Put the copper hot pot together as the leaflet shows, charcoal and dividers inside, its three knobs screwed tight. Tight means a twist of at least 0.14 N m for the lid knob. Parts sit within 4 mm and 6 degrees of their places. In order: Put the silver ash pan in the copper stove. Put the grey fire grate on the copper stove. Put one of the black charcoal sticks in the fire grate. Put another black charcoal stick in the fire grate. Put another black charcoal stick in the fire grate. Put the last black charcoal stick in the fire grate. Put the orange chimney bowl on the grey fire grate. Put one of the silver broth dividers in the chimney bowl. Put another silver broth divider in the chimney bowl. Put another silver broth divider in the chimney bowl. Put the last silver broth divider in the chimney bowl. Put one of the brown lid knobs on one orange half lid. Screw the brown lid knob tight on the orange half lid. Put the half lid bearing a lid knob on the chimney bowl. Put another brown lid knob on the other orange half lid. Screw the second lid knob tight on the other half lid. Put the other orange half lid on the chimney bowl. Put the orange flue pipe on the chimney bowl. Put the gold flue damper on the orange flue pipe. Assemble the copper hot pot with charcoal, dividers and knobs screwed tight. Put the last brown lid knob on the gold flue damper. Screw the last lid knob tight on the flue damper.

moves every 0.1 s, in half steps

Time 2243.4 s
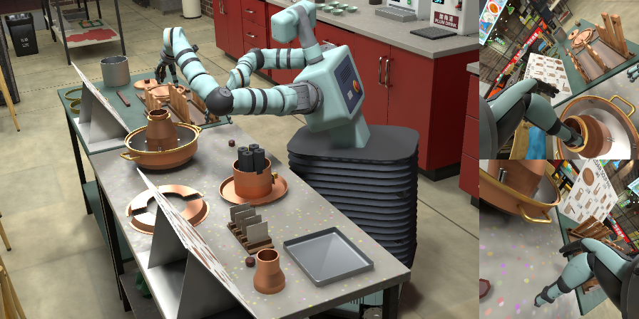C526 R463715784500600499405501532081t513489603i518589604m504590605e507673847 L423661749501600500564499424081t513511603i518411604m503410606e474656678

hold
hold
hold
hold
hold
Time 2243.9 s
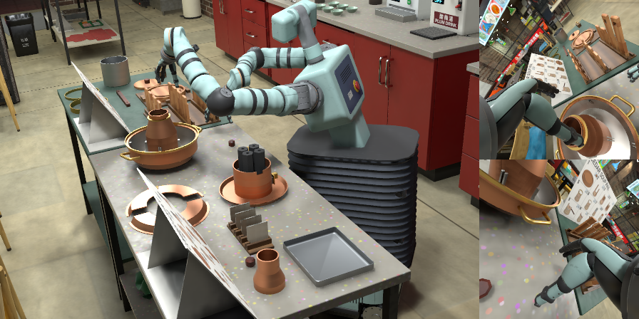C526 R464715783500600500405500532081t513489603i518589604m504590605e506672848 L424661747501600501565500424081t513511603i518411604m503410606e474656679

hold
hold
hold
hold
hold
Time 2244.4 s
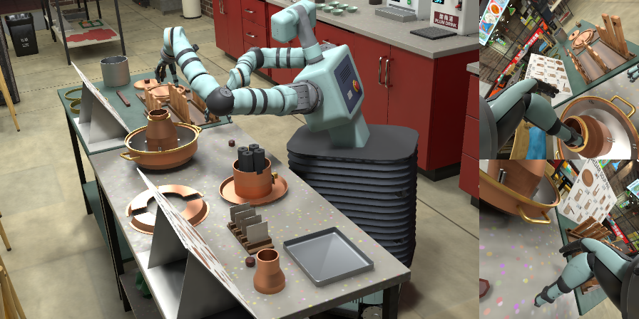C526 R464715783500600500405500532081t513489603i518589604m504590605e506672848 L424661747501600501565500424081t513511603i518411604m503410606e474656679

hold
hold
hold
hold
hold
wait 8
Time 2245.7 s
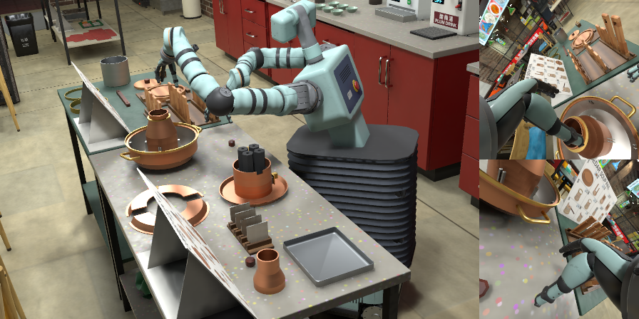C526 R464715783500600500405500532081t513489603i518589604m504590605e506672848 L424661748501600501565500424081t513511603i518411604m503410606e474656679

B497502500
B489510499
B480519499
B476523499
B479519499
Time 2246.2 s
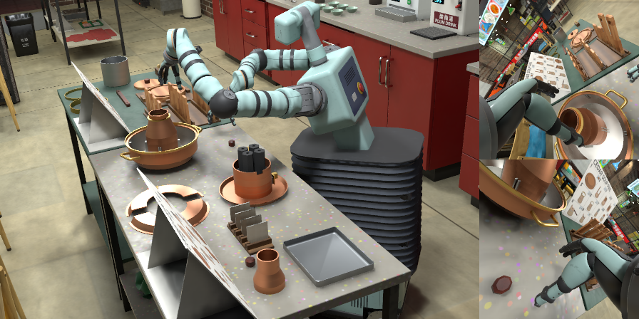C526 R468714774500600500405500532081t513489603i518589604m504590605e510672839 L429660739500600501564500423081t513511603i518411604m503410606e478656669

B489510500
hold
hold
hold
hold
